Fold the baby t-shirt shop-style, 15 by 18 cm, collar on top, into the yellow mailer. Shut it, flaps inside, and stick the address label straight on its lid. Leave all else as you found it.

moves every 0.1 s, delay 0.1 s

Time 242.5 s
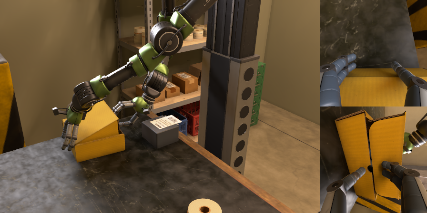C526 R454666566415533458470406486036t500473646i512526647m488526647e511596664 L408672532464591482464504593080t500549645i512452647m488452647e505572539

R502507500
R502507500501500498500
R502506500501500498500i500501500
R501505500
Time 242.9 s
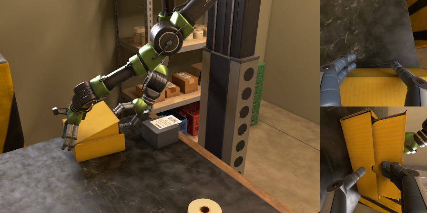C526 R455669566416536459468407484036t500473646i512525646m488526646e511596664 L408672532464591482464504593080t500549645i512452647m488452647e505572539

R501503500 Lt500501500
R501502499
R501501499
hold
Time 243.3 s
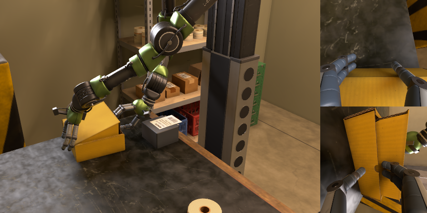C526 R455670567417537459467407484036t500473646i512526646m488526646e511596663 L408672532464591482464504593080t500549646i512452647m488452647e505573539

hold
R502499500
R503499501
R505499502i500501501
R505499502
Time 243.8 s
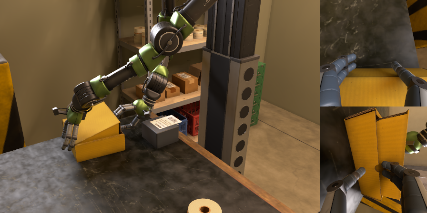C526 R456670567417537459467407484036t500473646i512526646m488526646e511596663 L408672532464591482464504593080t500549646i512452647m488452647e506573539

R504499501
hold
Ri500499500
hold
Ri500499499
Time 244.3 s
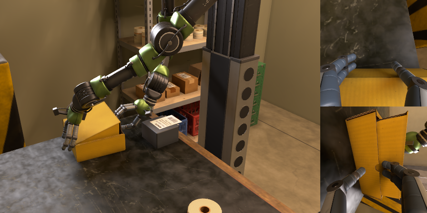C526 R457670567417537459467407484036t500473646i512526647m488527647e511596664 L408672532464591482464504593080t500550645i512452647m488452647e506573539

hold
R503497501500500499500 Lt500499500
R504493501501501497500
R506488502503501495500
R506482502504501493500
R504477502505500491500t500499500i500502500m500501500
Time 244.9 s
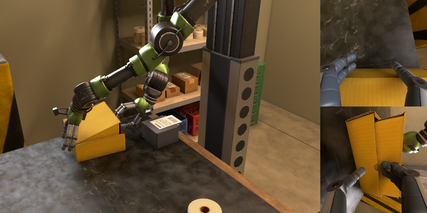C526 R458669568418540460464408483036t500473646i512526646m488527647e511596665 L408672532464591482464504593080t500549645i512452647m488452647e506573539

R502474501505500489500
R500473499505500488500t500497500i500503500m500503500
R499475499506500488500
R496479497506500488500t500497500i500503500m500503500
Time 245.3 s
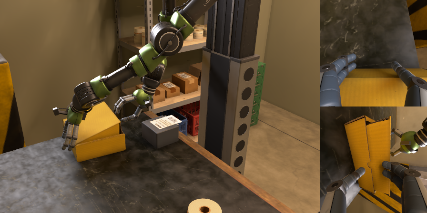C526 R458661568423552463453414478039t500471646i512528646m488528647e513595666 L408672532464591482464504593080t500549645i512452647m488452647e506573539

R490484494506500489500
R485489492505500490500
R483495491504500492500
R485501492
